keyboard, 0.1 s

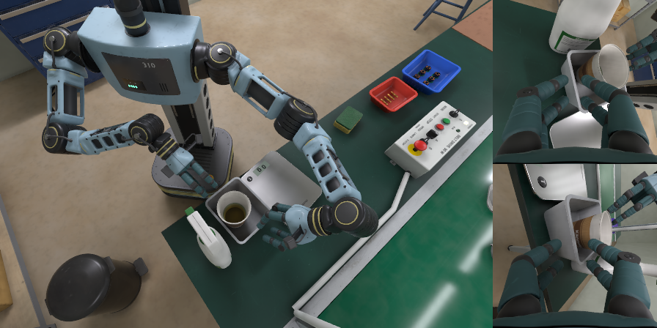R -98 629 249, 68 54 -50, 26 -81 -52, 36, tips 19 -26 131, 19 26 131, -19 26 131, -19 -26 131. L 68 612 133, -67 74 7, -42 -45 79, 17, tips 19 16 131, 19 -17 131, -19 -17 131, -19 17 131. Camera 723, 2 89 46, 100 -2 0

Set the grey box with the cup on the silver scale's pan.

-
